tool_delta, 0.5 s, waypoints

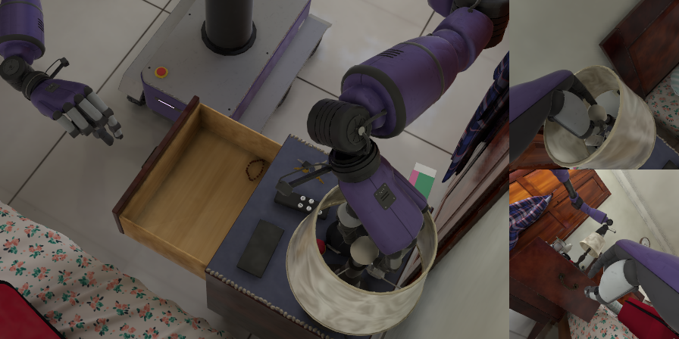R -327 1753 922, 65 50 -57, 45 -86 -25, 13, tips 26 54 218, 37 110 219, 3 76 130, -17 70 116, -37 69 104. L 292 1319 447, 2 100 0, -73 1 69, 29, tips 27 -43 217, 27 -119 220, 11 -76 123, -17 -70 110, -37 -69 99. Camera 1901, 4 90 43, 100 -5 0

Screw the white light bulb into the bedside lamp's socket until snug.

R500500500500500500501t500500500i499501500m500500499r500500500l500500500 L500499501500502593485t501479495i502520495m500499490r499498490l500498492
